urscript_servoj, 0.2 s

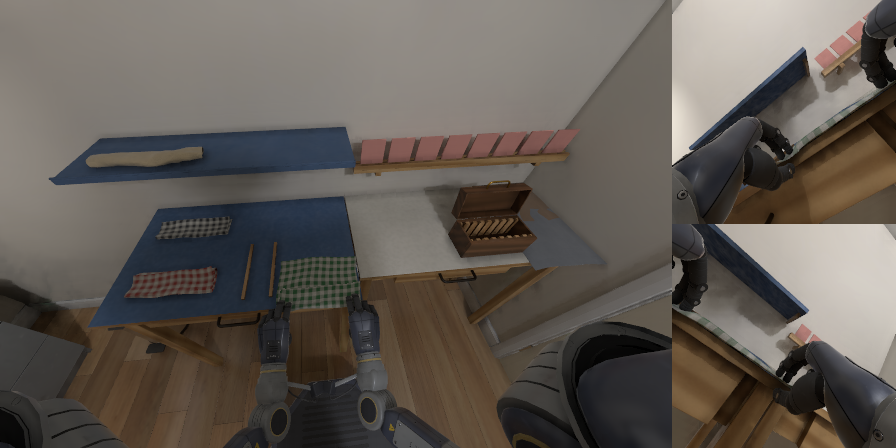R joints -26 -30 -17 87 -132 -56 132, 355 -80 799, 84 0 -54, 54 3 84, 14, tips 15 34 124, 24 65 125, 7 63 126, -10 40 66, -22 39 60. L joints -31 -33 -10 89 -133 -54 137, 356 111 799, 84 -1 -54, -54 3 -84, 12, tips 15 -35 124, 24 -62 126, 6 -62 126, -10 -40 66, -22 -39 60. Torso joints 584. Base. Head -6 49. Camera 108 -8 1443, 66 -7 -75, -10 -100 0
servoj([-0.4612, -0.5229, -0.2934, 1.5198, -2.2952, -0.9758, 2.3009]) # right
rq_move(217) # right
set_thumb([0.015, 0.034, 0.124]) # right
set_index([0.024, 0.065, 0.125]) # right
set_middle([0.007, 0.063, 0.126]) # right
set_ring([-0.010, 0.040, 0.066]) # right
set_little([-0.022, 0.039, 0.060]) # right
servoj([-0.5379, -0.5816, -0.1666, 1.5576, -2.3203, -0.9429, 2.3866]) # left
rq_move(223) # left
set_thumb([0.015, -0.035, 0.124]) # left
set_index([0.024, -0.062, 0.126]) # left
set_middle([0.006, -0.062, 0.126]) # left
set_ring([-0.010, -0.040, 0.066]) # left
set_little([-0.022, -0.039, 0.060]) # left
set_torso([0.584])
set_base([0.000, 0.000, 0.0000])
set_head([-0.0993, 0.8500])

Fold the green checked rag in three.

servoj([-0.4858, -0.4967, -0.2899, 1.4592, -2.3385, -1.0594, 2.3493]) # right
rq_move(225) # right
set_thumb([0.015, 0.035, 0.124]) # right
set_index([0.024, 0.062, 0.125]) # right
set_middle([0.007, 0.060, 0.125]) # right
set_ring([-0.011, 0.040, 0.066]) # right
set_little([-0.021, 0.039, 0.060]) # right
servoj([-0.5676, -0.5574, -0.1568, 1.4936, -2.3650, -1.0310, 2.4351]) # left
rq_move(229) # left
set_thumb([0.015, -0.034, 0.124]) # left
set_index([0.024, -0.058, 0.125]) # left
set_middle([0.006, -0.059, 0.125]) # left
set_little([-0.021, -0.039, 0.060]) # left
set_head([-0.1005, 0.8500])
